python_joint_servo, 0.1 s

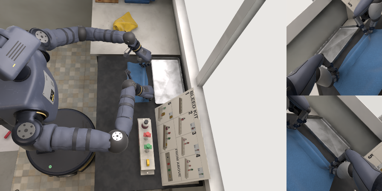R joints 88 15 -104 90 47 -65 83, 599 22 845, 5 0 -100, 99 13 5, 0, tips 16 39 125, 25 49 125, 6 49 125, -10 43 56, -22 42 51. L joints 43 40 -35 92 53 -68 2, 625 232 845, 5 -3 -100, -89 46 -5, 0, tips 17 -34 123, 22 -43 123, 7 -45 124, -10 -43 56, -22 -41 51. Torso joints 629. Base. Camera 368 -518 1995, 17 42 -89, 98 -16 11
right.servo_j([1.535, 0.264, -1.814, 1.575, 0.818, -1.141, 1.442])
right.gripper.move(0.000)
right.move_thumb(0.016, 0.039, 0.125)
right.move_index(0.025, 0.049, 0.125)
right.move_middle(0.006, 0.049, 0.125)
right.move_ring(-0.010, 0.043, 0.056)
right.move_little(-0.022, 0.042, 0.051)
left.servo_j([0.751, 0.694, -0.608, 1.599, 0.932, -1.187, 0.029])
left.gripper.move(0.000)
left.move_thumb(0.017, -0.034, 0.123)
left.move_index(0.022, -0.043, 0.123)
left.move_middle(0.007, -0.045, 0.124)
left.move_ring(-0.010, -0.043, 0.056)
left.move_little(-0.022, -0.041, 0.051)
torso.move(0.629)
base.move(0.000, 0.000, 0.000)

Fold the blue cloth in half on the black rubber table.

right.move_thumb(0.016, 0.047, 0.122)
right.move_index(0.023, 0.052, 0.125)
right.move_middle(0.006, 0.052, 0.124)
right.move_ring(-0.010, 0.042, 0.058)
right.move_little(-0.021, 0.041, 0.053)
left.move_thumb(0.016, -0.039, 0.122)
left.move_index(0.024, -0.051, 0.125)
left.move_middle(0.007, -0.050, 0.124)
left.move_ring(-0.010, -0.042, 0.058)
left.move_little(-0.021, -0.041, 0.053)
